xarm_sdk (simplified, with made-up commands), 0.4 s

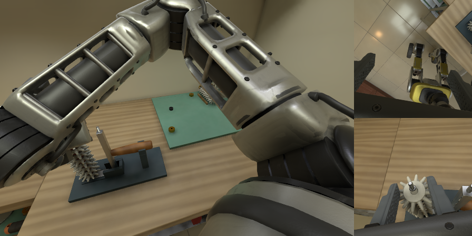R 450 -52 1034, 77 -19 -62, -24 -97 0, 42. L 365 233 1301, 0 0 -100, 0 -100 0, 110. Base. Head -46 37. Camera 101 -62 1271, 56 -57 -60, -72 -70 0
right.set_servo_cartesian([450.0, -51.7, 1033.6, -179.9, -52.0, -13.9])
right.set_gripper_position(326)
left.set_servo_cartesian([365.5, 233.2, 1300.6, 180.0, 0.0, 0.1])
left.set_gripper_position(850)
base.move(0.0, 0.0, 0.0)
head.move(-45.7, 36.6)

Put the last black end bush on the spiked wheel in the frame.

right.set_servo_cartesian([449.9, -51.9, 1046.4, -180.0, -51.9, -13.4])
right.set_gripper_position(279)
left.set_servo_cartesian([365.3, 233.3, 1300.6, 180.0, 0.0, 0.1])
base.move(-0.1, 0.0, 0.0)
